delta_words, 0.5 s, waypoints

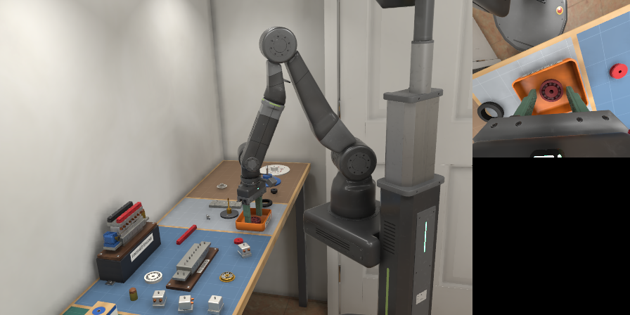R 11 662 1374, 0 100 0, -58 0 -82, 60. Camera 688, -2 31 95, 100 7 0

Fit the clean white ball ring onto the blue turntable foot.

R left 4 up 48 near 4 ccw 1
